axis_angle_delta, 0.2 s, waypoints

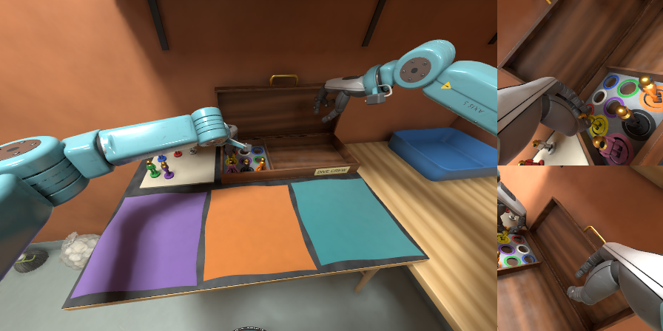R 643 -246 199, 26 15 -95, 83 48 30, 11, tips 15 28 124, 16 65 125, 7 44 74. L 644 33 69, 19 1 -98, -97 18 -19, 11, tips 14 -34 124, 22 -59 125, 4 -61 125. Base. Head -3 43. Camera 185 -4 426, 73 -4 -68, -5 -100 0

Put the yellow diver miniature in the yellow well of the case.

right gripper: 1.1; thumb: 0.0 0.0 0.0; index: 0.0 0.0 0.0; middle: 0.0 0.0 -0.1
left gripper: 1.8; thumb: 0.0 0.5 0.0; index: 0.0 -0.6 0.0; middle: 0.0 -0.6 0.0
base: 0.0 0.0 0.0
head: 0.0 -0.1
